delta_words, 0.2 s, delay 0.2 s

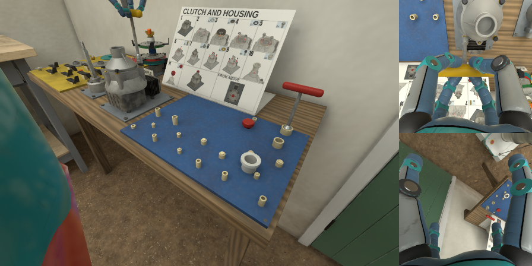R 394 -212 -61, 0 100 0, -68 0 73, 126, tips 0 -73 123, 72 0 123, 0 72 123, -72 0 123. L -177 25 537, -1 100 1, -99 -1 -12, 18, tips 0 15 122, 16 0 122, 0 -17 122, -16 0 122. Base. Head 47 37. Camera 1089, 0 61 79, 100 0 0

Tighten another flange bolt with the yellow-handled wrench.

L left 1 down 6 near 1 close 15t499483490i480508489m497521487r524507485 B500500500 E500500
